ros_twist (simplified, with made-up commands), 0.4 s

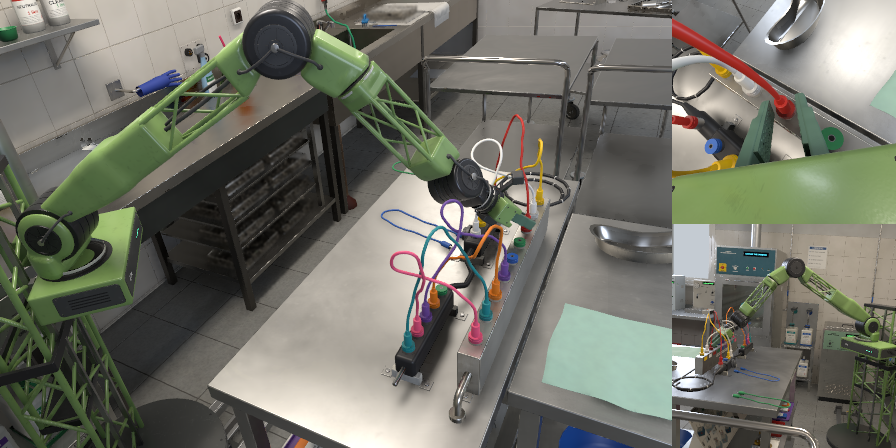R 1121 -259 125, 77 2 -64, 2 -100 0, 28. Base. Camera 510 -1183 829, 14 84 -53, 96 -24 -12

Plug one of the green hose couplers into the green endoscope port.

twist: {linear: {x: -0.067, y: -0.006, z: 0.055}, angular: {x: -0.01, y: 0.03, z: 0.00}}
gripper: {position: 0.028}
cmd_vel: {linear: {x: 0.000, y: 0.000}, angular: {z: 0.000}}
